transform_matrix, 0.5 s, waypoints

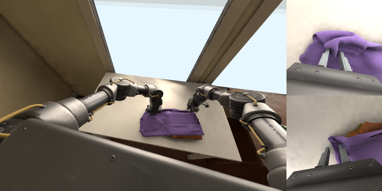R 595 -278 19, 0 0 -100, -98 -19 0, 30. L 480 22 22, 0 0 -100, 19 -98 0, 32. Base. Head 14 54. Camera 121 18 787, 56 14 -81, 25 -97 0
right matrix: 0.189 -0.982 0.004 0.595 -0.982 -0.189 0.003 -0.278 -0.002 -0.004 -1.000 0.019; gripper: 0.030
left matrix: 0.982 0.191 0.003 0.480 0.191 -0.982 0.004 0.022 0.004 -0.003 -1.000 0.022; gripper: 0.032
base: 0.000 0.000 0.000
head: 0.249 0.950

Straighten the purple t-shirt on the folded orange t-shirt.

right matrix: 0.198 -0.980 -0.004 0.586 -0.980 -0.198 -0.005 -0.279 0.004 0.005 -1.000 0.018; gripper: 0.022
left matrix: 0.980 0.201 0.005 0.480 0.201 -0.980 -0.005 0.023 0.004 0.006 -1.000 0.022; gripper: 0.029
